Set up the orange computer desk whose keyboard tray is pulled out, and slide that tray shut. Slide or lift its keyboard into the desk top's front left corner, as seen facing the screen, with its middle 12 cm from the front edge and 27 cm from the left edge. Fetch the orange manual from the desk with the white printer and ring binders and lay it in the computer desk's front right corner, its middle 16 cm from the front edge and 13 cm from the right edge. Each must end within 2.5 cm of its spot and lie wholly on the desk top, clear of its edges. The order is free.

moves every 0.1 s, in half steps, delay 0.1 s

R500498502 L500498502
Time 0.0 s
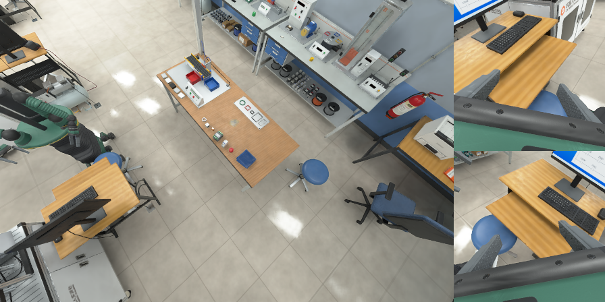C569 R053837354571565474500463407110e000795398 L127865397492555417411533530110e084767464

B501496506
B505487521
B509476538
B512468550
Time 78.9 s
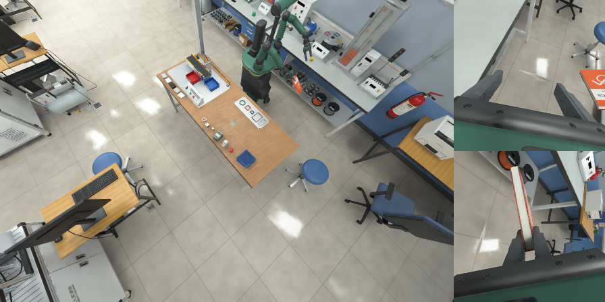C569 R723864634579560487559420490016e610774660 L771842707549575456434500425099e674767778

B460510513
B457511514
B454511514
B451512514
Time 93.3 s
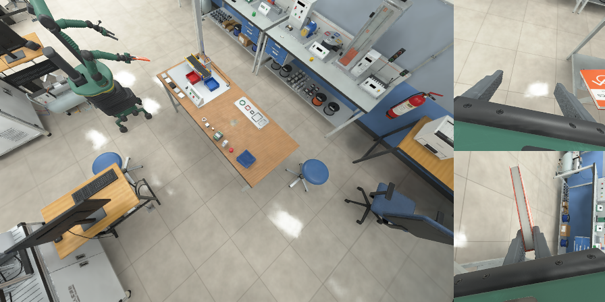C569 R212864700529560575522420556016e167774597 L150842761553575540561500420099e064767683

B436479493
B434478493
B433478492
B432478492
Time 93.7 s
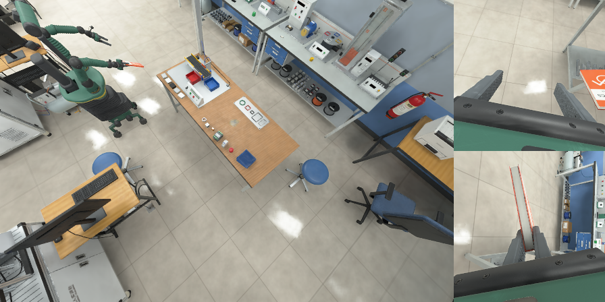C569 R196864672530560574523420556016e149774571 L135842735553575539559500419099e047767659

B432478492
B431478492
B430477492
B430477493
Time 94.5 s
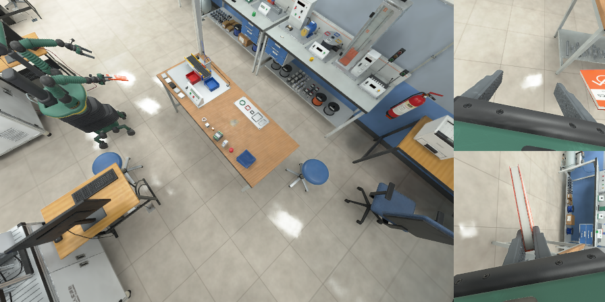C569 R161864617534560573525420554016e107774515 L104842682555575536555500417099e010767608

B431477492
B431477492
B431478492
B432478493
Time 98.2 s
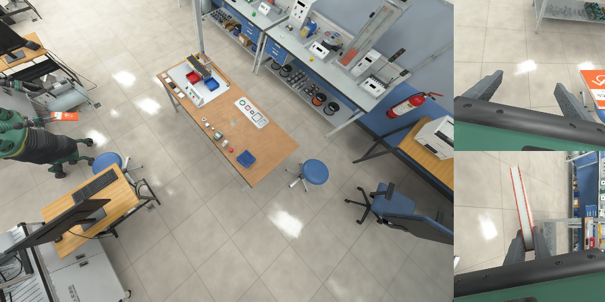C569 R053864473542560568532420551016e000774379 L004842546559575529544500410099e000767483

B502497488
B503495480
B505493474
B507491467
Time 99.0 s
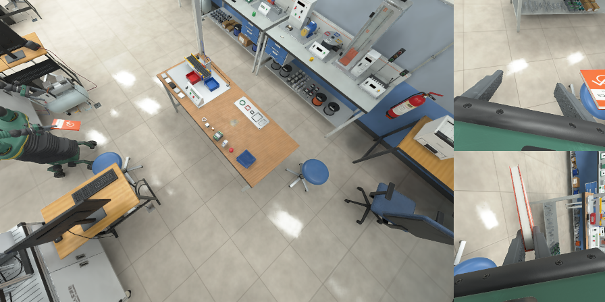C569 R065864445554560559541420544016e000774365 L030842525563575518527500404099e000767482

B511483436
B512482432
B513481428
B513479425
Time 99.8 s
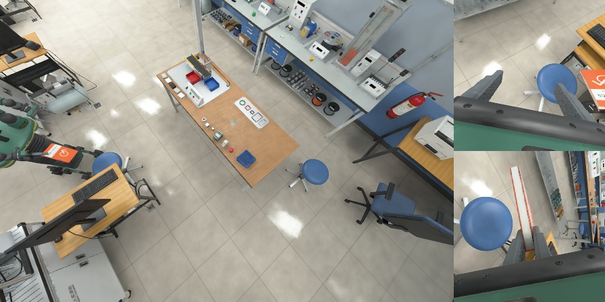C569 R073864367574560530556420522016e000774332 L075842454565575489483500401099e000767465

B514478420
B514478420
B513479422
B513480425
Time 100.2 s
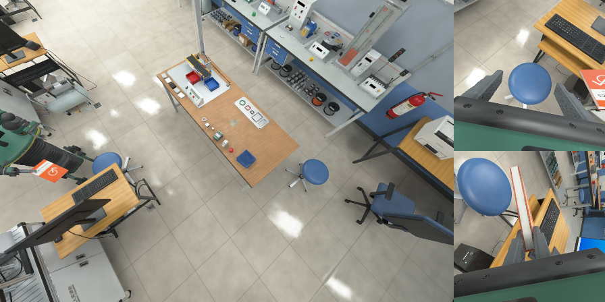C569 R063864329579560513559420509016e000774317 L085842414561575475462500408099e000767449

B512480428
B512481432
B511483436
B510485441
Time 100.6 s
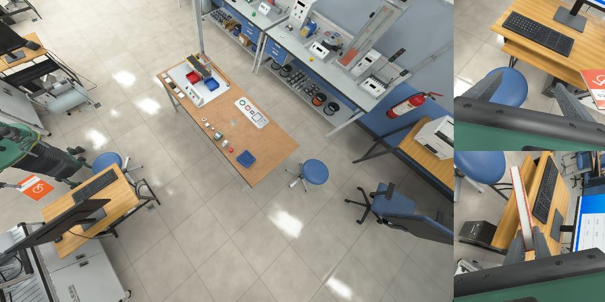C569 R043864290580560493560420494016e000774308 L085842366552575460440500420099e000767431

B509486447
B509487453
B508489459
B506491466
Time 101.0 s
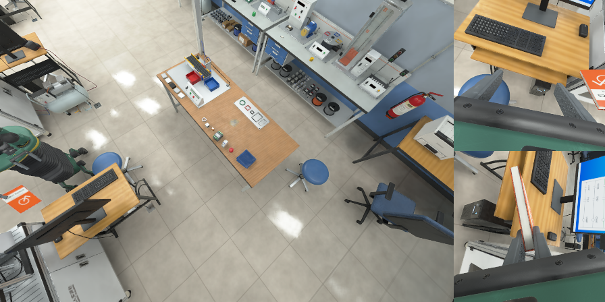C569 R025864268578560480558420485016e000774304 L079842337545575453428500431099e000767417

B505493473
B504495481
B502497488
hold
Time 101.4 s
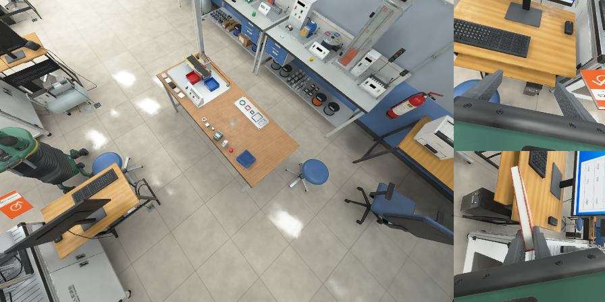C569 R015864259576560474557420480016e000774302 L074842323542575449423500436099e000767409

hold
hold
hold
hold
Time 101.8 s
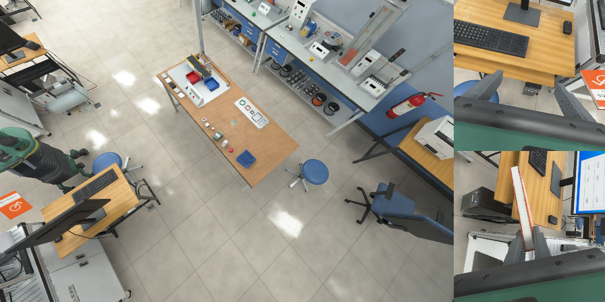C569 R015864259576560474557420480016e000774302 L074842323541575449423500437099e000767408

hold
hold
R508502510498500494500
R523508519498500490500
R546516534495500484500
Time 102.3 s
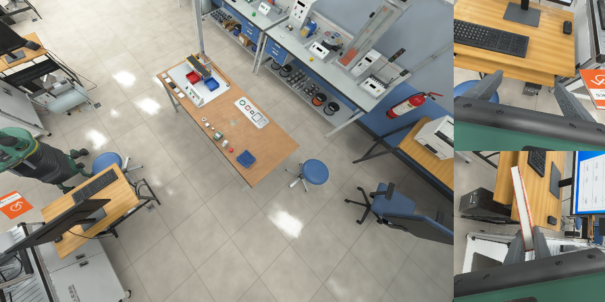C569 R016865260577558474555419481016e000774303 L074842323542575449423500437099e000767408

R564524541493500478500
R576534543491500476500
R582544536491500476500
R583548518491500474500
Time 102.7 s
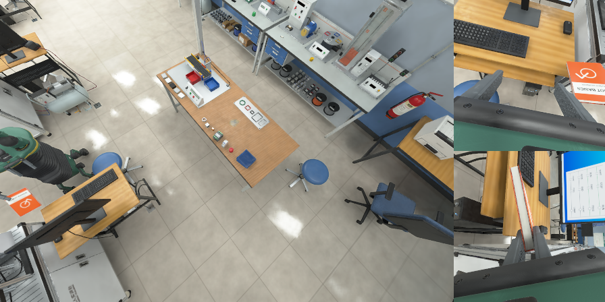C569 R031872267585544470541410485016e000777299 L074842323542575449423500437099e000767408

R584550498491498474500
R583552482493498476500
R581552474493500478500
R569552475493500480500
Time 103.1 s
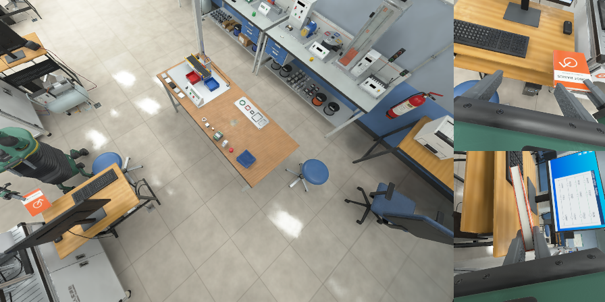C569 R047882267591528469527404491016e000797281 L074842323542575449423500437099e000767408

R555550481495500484500
R538548488498500490500
R524544493
R516540495
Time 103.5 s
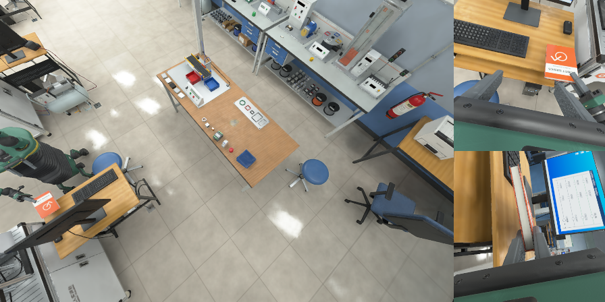C569 R060894262593518468517402494016e000817274 L074842323541575449423500437099e000767408

R512540495500500498507
R510538498
R506534498500500498512
R502528498
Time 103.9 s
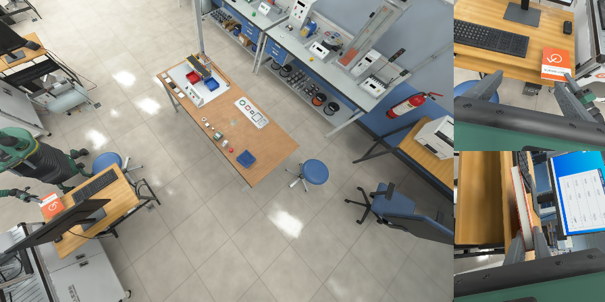C569 R063904261593518468517402494016e000826273 L074842323541575449423500437099e000767408

R498526500500500500513
R498524502
R498524502500500500503
R496520502
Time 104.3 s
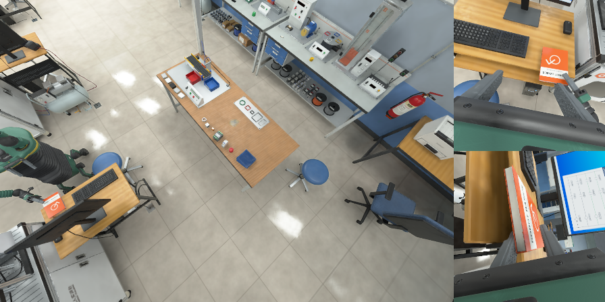C569 R064910261593518468517402494041e000833273 L074842323541575449423500437099e000767408

R492514502
R480506507
R464502512
R451500516
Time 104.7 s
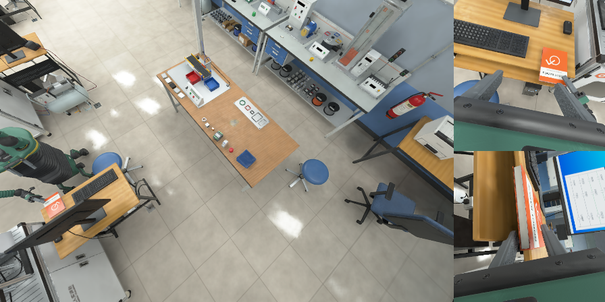C569 R061914262593517468516402494044e000836272 L074842323541575449423500437099e000767408

R443496521502502500503
R447494522508508498500
R461492520516514495500
R479488517528522493503
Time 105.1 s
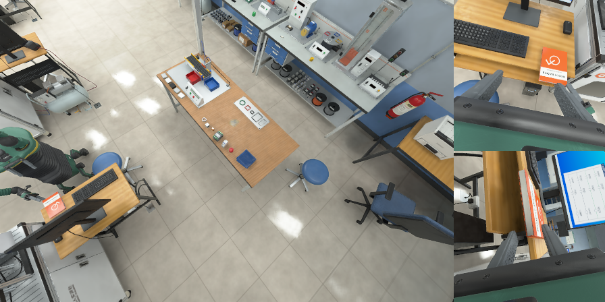C569 R051914265592518466516402491047e000834270 L074842323541575449423500437099e000767408

R495484516536530490506
R503484514540534490500
R507484514542534490500
R507484514544534490500
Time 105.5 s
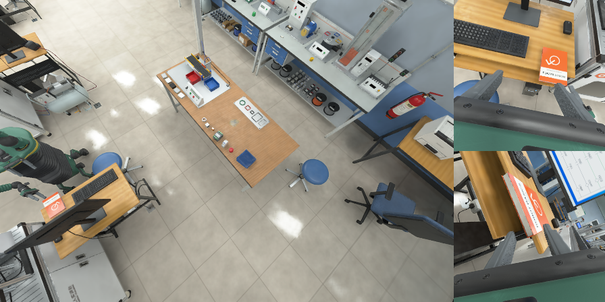C569 R049911269584524451504408462053e000835269 L074842323541575449423500437099e000767408

R507486516544536490505
R507486516542536490500
R505486518542534490503
R507488516542534490500
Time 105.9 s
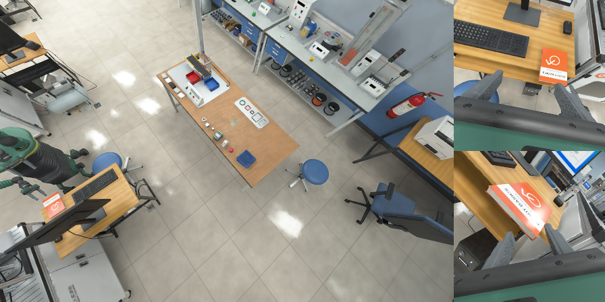C569 R051909272572536440484425436062e000837270 L074842323541575449423500437099e000767408

R509492516542534490500
R513498515542534490500
R515502513544534490505
R517506511544536490500
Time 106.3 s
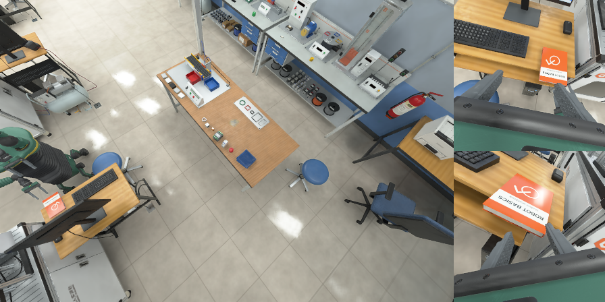C569 R053908276559551437461450423066e000841271 L074842323541575449423500437099e000767408

R517508511542536490500
R519510515542534490500
R519510515542532490503
R517508513540530490500
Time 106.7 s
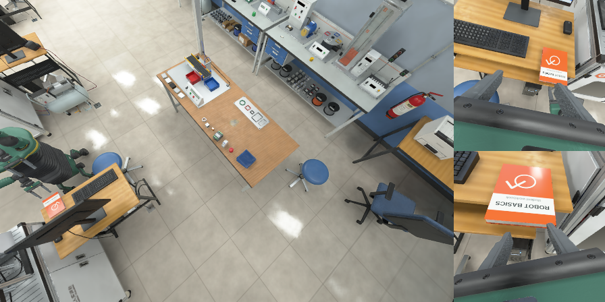C569 R058911278547567442438478424070e000847274 L074842323541575449423500437099e000767408

R515506511534528492500
R510504510526522495500
R506500508516514495500
R502498504508506496500
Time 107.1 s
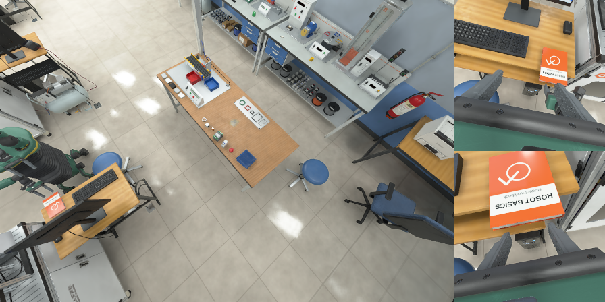C569 R061913280540577451424498435069e000851277 L074842323541575449423500437099e000767408

hold
hold
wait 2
R496496498
hold
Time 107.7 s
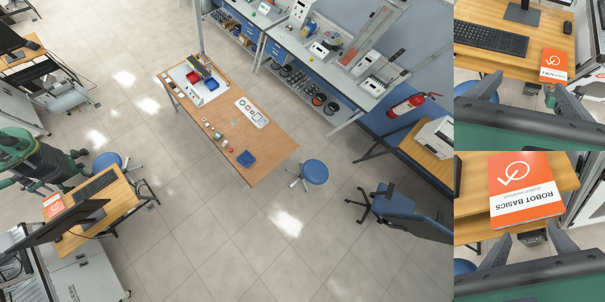C569 R061913281541578452423500436069e000852277 L074842323541575449423500437099e000767408

hold
hold
R502496496
R506496492
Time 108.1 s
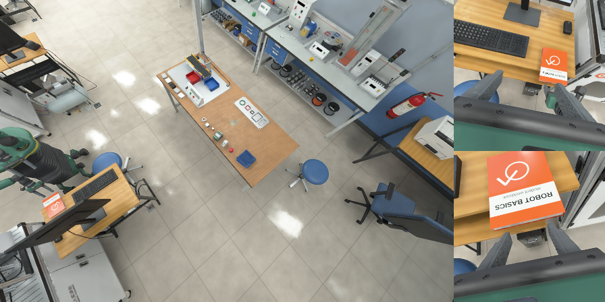C569 R061913280541578452423500436069e000852277 L074842323541575449423500437099e000767408

R511496483
R519496475
R525496469498500498500
R530496463496500498500
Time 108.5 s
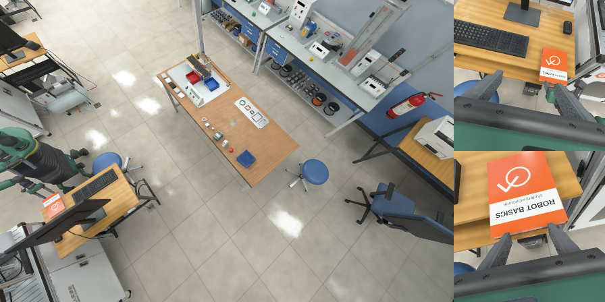C569 R065913276541578452423500436069e000852277 L074842323541575449423500437099e000767408

R536498456494500496500
R538500450494500494500
R538498452494498492500
R536498452494498492500
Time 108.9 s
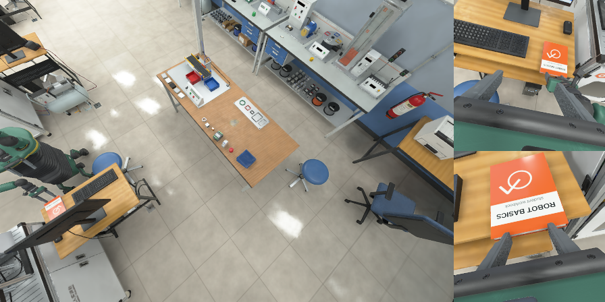C569 R073913267542574448423499436069e000852280 L074842323541575449423500437099e000767408

R538498452494500494500
R536498454494500494500
R530496463494500494500
R523496471494500494500
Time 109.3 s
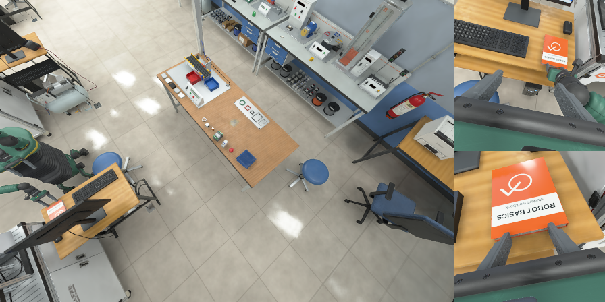C569 R081913257545570445423500436069e000853285 L074842323541575449423500437099e000767408

R511496483
R502494496500500500500
R492488508506500504500
R483478519508500508508
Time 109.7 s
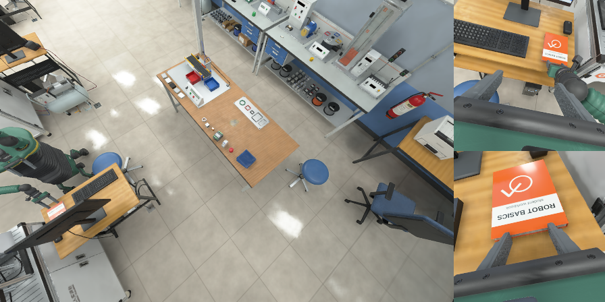C569 R083912254546570445423499436069e000853287 L074842323541575449423500437099e000767408

R473462527510500510500
R470448535512500509518
R466430538510500508500
R466418538506500506512e483460483
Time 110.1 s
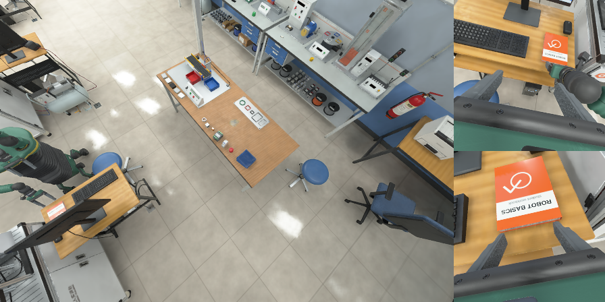C569 R078904260541576450423500436089e000848284 L074842323541575449423500437099e000767408

R466408538e483458485
R466404538502500502508e485456489
R468408535e488456493
R471418531e490462496
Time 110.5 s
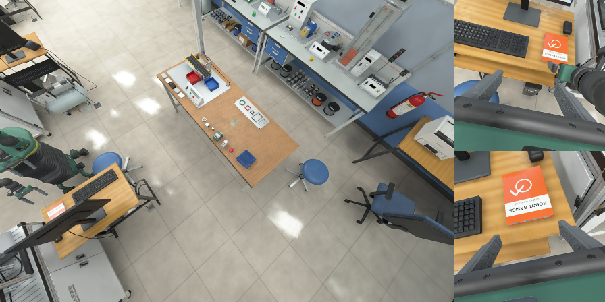C569 R072888267541578452424500435110e000839280 L074842323541575449423500437099e000767408

R479438523
R485460515
R492480508
R496492502
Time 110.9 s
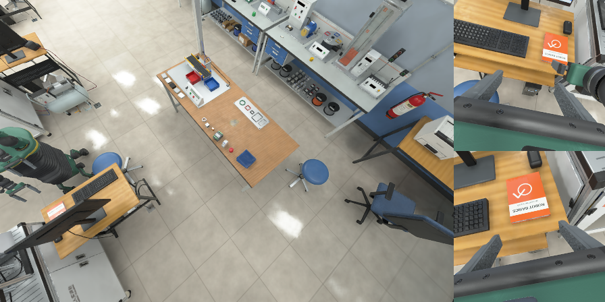C569 R068875272540578452424500435110e000832280 L074842323541575449423500437099e000767408

hold
hold
hold
hold
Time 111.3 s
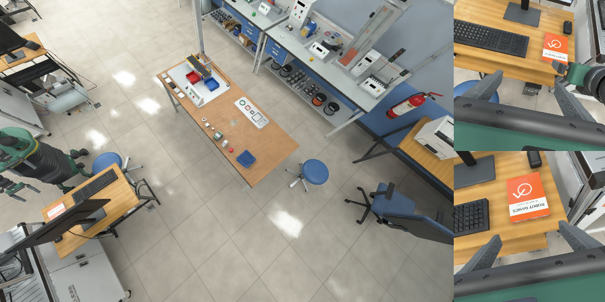C569 R068874272540578452424500436110e000832280 L074842323541575449423500437099e000767408

hold
hold
hold
hold
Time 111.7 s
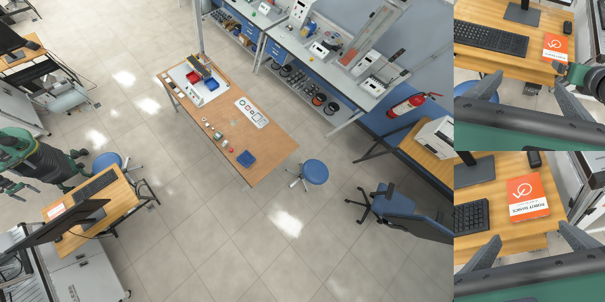C569 R068874272540578452424500436110e000832280 L074842323541575449423500437099e000767408

done
